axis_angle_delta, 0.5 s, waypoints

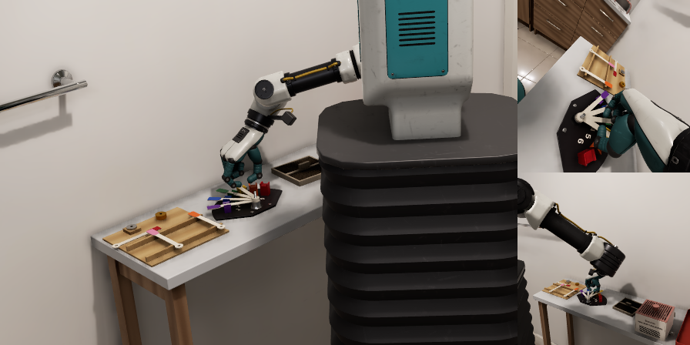R 351 -444 45, 0 0 -100, 81 58 0, 9, tips 17 29 106, 18 60 108, 6 44 69, -10 41 61, -22 40 56. Base. Camera 80 1389 840, 12 -92 -38, -99 -9 -9

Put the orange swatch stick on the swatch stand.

position: 6.5 12.0 0.3; rotation: 0.01 0.00 1.00 10.0; gripper: 0.6; thumb: 0.0 0.4 0.0; index: 0.0 0.2 -0.1; middle: 0.0 0.0 0.6; ring: 0.0 -0.1 0.5; little: 0.1 -0.1 0.4
base: 0.0 0.0 0.0
